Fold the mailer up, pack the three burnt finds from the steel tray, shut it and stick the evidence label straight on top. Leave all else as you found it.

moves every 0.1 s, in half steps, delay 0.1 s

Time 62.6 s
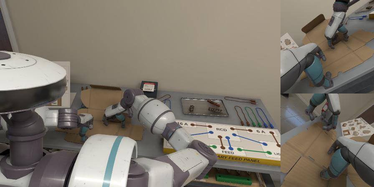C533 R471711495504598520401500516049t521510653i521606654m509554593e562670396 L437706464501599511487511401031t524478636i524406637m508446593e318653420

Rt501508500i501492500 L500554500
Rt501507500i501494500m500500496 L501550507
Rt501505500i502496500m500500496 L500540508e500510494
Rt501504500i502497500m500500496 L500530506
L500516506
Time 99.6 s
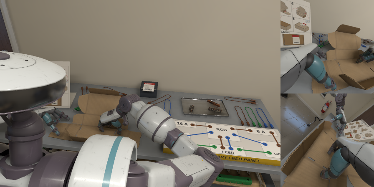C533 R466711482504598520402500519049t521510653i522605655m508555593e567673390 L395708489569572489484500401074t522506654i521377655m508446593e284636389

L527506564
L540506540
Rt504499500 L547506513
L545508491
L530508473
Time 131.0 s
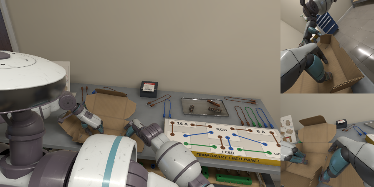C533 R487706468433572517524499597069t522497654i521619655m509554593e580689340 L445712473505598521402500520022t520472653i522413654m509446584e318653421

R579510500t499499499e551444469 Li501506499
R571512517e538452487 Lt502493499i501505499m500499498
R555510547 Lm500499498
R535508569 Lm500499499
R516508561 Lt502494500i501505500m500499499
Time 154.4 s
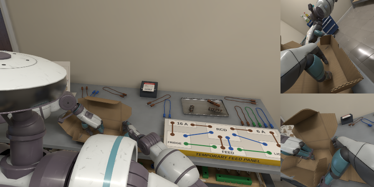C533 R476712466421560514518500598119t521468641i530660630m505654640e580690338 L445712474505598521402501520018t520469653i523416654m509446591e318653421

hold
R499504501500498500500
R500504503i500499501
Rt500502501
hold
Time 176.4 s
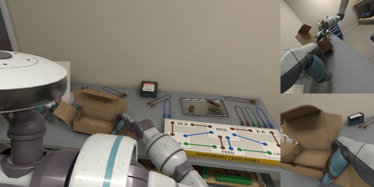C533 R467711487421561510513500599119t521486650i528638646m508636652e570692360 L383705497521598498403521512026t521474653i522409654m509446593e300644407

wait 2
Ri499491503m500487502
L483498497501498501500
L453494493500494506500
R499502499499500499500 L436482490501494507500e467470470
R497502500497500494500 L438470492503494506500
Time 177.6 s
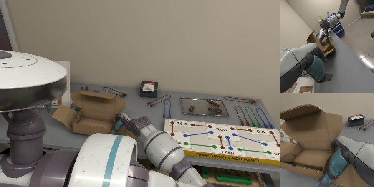C533 R467711487428569510513500599119t521486650i527638646m509637652e569692362 L373685495516598508401516507026t521474653i522409654m509446593e290634398

R496502501497500489500 L578454504513498496500e507492513
R497504500497500492500 L583468510513498496500e514502520
R500504500 L581484518511500497500e523508531
L569498527507500499500
R501504501497500500500 L561502532504498499500
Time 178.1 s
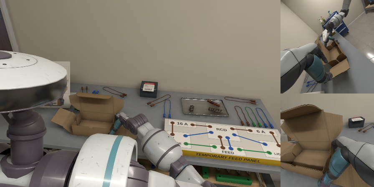C533 R466711487433573509513499599119t521487650i528638646m509637651e568692364 L393678499518597518402517507026t521474653i522409654m509446593e295634405

L544502538504498499500
L524506541
L511504542
L507504544
L507506544e528500528
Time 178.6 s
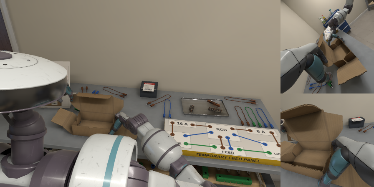C533 R466711487433574509513499599119t522486650i527638646m509637652e568692365 L400679510518596520402517507025t521474653i522410654m509446593e303637414

R500504500 L509508542
L509508540
Rt495522503i498491504 L509510534
hold
L499500499500500500500i499500501
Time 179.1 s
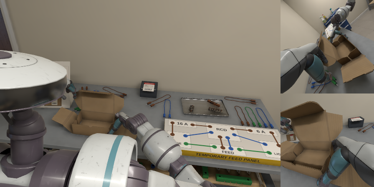C533 R466711487433574510514500599119t524487650i526639645m509636651e568692365 L402681519519596519402517507025t521474653i523410654m509446593e309638419

Rt493521503m501486503 L491496472
L486494446497500500500
L479492434496500501500i499499500e452486458
L474492432494500500500i499499500e452482455
L458494438490502499500i500499499
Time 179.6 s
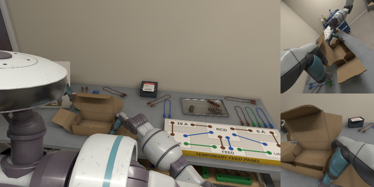C533 R466711487433574510514499599119t520487650i526639646m509637652e568692364 L398679508518597518402517507025t521473653i522410655m509446593e303637413

L436500448484504501500
R499504501497498500500 L419512459482504501500
L414524473482504499500
L414540485483502497500e482502476
L415556494486502497500e487506482
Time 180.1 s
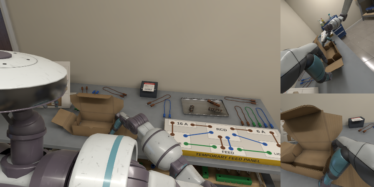C533 R466711487433574509513499599119t519486650i526638646m509636652e568691365 L378683495519598504402519507025t521473653i522410654m509446593e292634401

Rt499522503i499491503 L436548499490502496500e494508489
L469524500
L493504501
hold
hold
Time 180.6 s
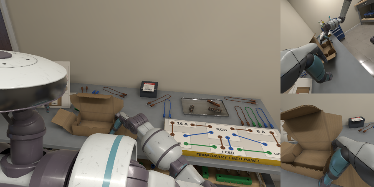C533 R466711487433574509513499599119t519487650i527639646m509637652e568691365 L369689495521598499403521507026t521474653i522410654m509446593e291636399

hold
L499528501497500486500
R500504500t500521503i498490503m500485502 L499554501497500472500
L499568499497500466500
L503562500497500466500
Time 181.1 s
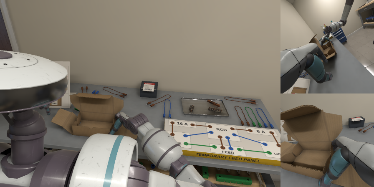C533 R466711487433574509513499599119t520487650i527639646m509637652e568691365 L370697494537593497407537507026t521474653i522410654m509446593e292642398

L510554499497500466500
L517542500497500469500e520544503
L524522499499500479500
L528502497500500489500
L530484496499500493500
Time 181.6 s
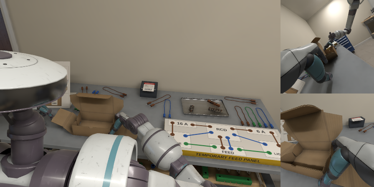C533 R466711487433574509513499599119t520487650i527639645m509637652e568691365 L375705494557582496418557506026t521474653i522410654m509446593e296652398

L530474496499500493500
L531472497500500494500
L531472497500500494500i500501500e506516497
L534472497499500493500
L537476497500500494500i500500501
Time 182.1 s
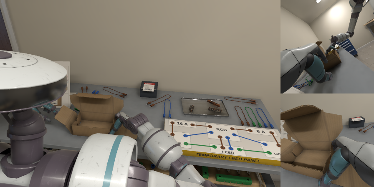C533 R466711487433574509512499599119t520487650i527639645m509637652e568691365 L383698493561579495421562506025t521474653i522410654m509446593e297654398

L538478499501500496500
L538482496500500497500
Rt500520503i497491503m500484503 L538486496
L537488497
L537492497
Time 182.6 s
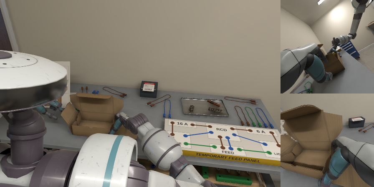C533 R466711487433574509512499599119t521487650i527639645m509637652e568691365 L395692492563577495423564505025t521474653i522410655m509446593e299656399

L534496497i500500499e504500507
L521500499e503498506
hold
hold
hold
R500500500500500500500
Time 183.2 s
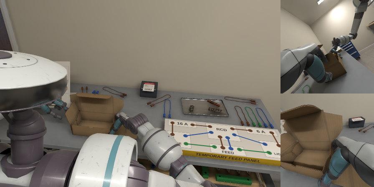C533 R466711487433574509512499599119t521487650i526639645m509637652e568691365 L399692491564577495423564505025t521474653i522410654m509446593e299656400

hold
hold
hold
Rt499517503i498492503m501486503 L516500501i499499501
Rt500507501i499497501m500494501 L531500500500500497500
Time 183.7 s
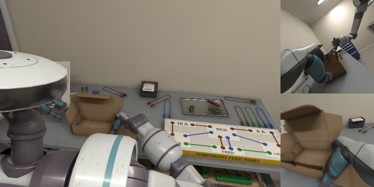C533 R466711487433574509512499599119t521487650i526639645m509637652e568691364 L399692491564577495423564505025t521474653i522410654m509446593e299656400

Rt500499500i501500500m501500500 L540502500
Ri500500499m500501500 L538504499
Rt500500499i500501499m500501499 L535508499
Rt500500499m500501499 L531512497
Rt500499498i499502498m500502498 L520508497e506500506
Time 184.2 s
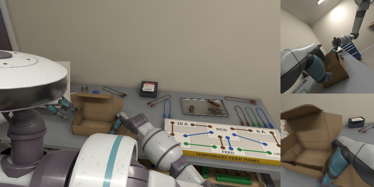C533 R466711487433574509513499599119t521484649i526641644m508640651e568691364 L410693491565576495424565505025t521474653i522411655m509446593e303660402

Rt500499499i499502498
L501500499i499499499
hold
hold
hold
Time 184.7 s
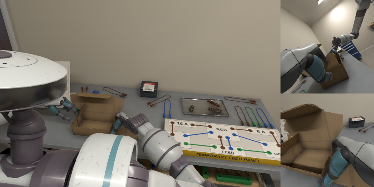C533 R466711487433574509512499599119t520482647i526643642m508642649e568691364 L411693491565576495424565505025t521474653i522410654m509446593e303659403

Rt501501501i500499501
Rt501498500i504506498m498496501 L504504499
Rt501504502i503503499m498494501 L514510497
Rt501512504i502497502m498492502 L524518496500502503500
Rt501515504i501493503 L527520496
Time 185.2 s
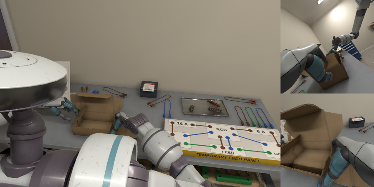C533 R466711487433573509512499599119t521481648i528646641m507640649e568691364 L413695490565576495424565505025t521474653i522410654m509446593e304660403

Rm500493501 L525518497501500507500i499499501
Ri500496501m500493501 L521516499503500514500
Ri500497501m500492501 L517512500503500520500
L516510499501500524500
Rt499508502 L511508500501498524500
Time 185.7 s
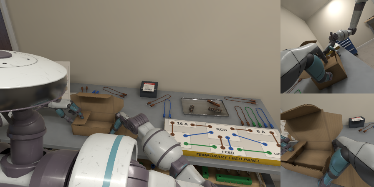C533 R466711487433573509512499599119t522487649i528641643m507638650e568691364 L418699490553584496416554507026t521474653i522409655m509446593e306658407

Rt499507502i500499501m500493502 Lt501500501
Rt499506502 L501504499
Rt499505502i500500501 Li500501499
Rt499504501
Rt499503501i501500500m501495502
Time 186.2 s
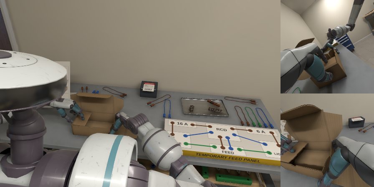C533 R467711487433573509513499599119t521485649i527642643m507638650e568691364 L418700490548587497413548506027t521475654i522409654m509446593e306656407

Rt499502501i501501500
Rt499500500m501496501 L503504500501500507500e500486508
Rt499500500i500502499 L506508500501500518500t501498499e501474518
Rt500499500i500502499m500497501 L508508500500500525500e504470524
Rt500499500i500503499m500498501 L510510499501500527500e507472524
L508510500501500527500t500496500i500501500e510470524
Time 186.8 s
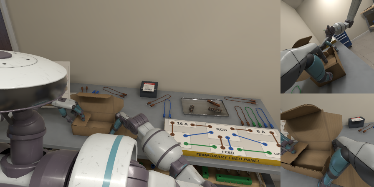C533 R467711487433573509513499599119t520482649i527644643m508638651e568691364 L419701490536593497407536507026t522474653i522410654m509446593e306650412

Rt501501500 L506510500501500527500t500493500i500504500m500500497
R499502501t501500500i501501499m499498500 L506508500501500518500m500500496
Ri502501499 L504506499501500510500i500504500m500500496
Ri501500500 Lt500494499m500500496
Rt500505502i500498501m500498501 Lt500495499m500500496
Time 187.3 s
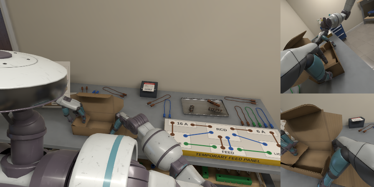C533 R466711487433573509513499599119t521479647i528647642m507639650e568691364 L419703490520598499402520507022t521472653i522413654m509446588e308645415

Rt500509503i500496502m500496501 Lt501497499i500499500m500500496
Rt500510503 Li500501500m500500498
Ri500497501m500495501 L506506500500502511500t501493499i501504499
Rm500494501 L508512500501502524500
Ri500497501 L508514500501500533500t501492499i501505499
